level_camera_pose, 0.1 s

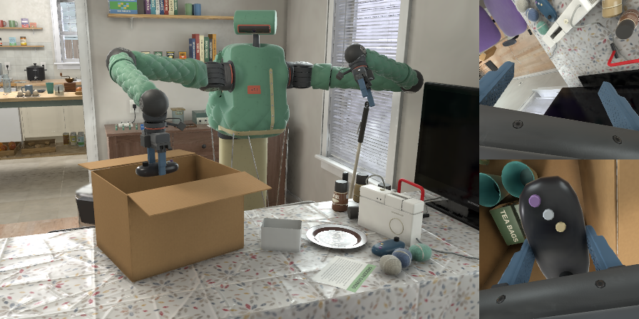R -260 389 1402, 0 100 0, 58 0 -82, 62. L 516 216 1836, 18 82 -54, 47 41 78, 110. Camera 709, 0 25 97, 100 0 0
R435597601500600500558500418062 L629554709518582446547541578110

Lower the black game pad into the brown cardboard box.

R435599601500600500558500418056 L629554709517582446547542578110
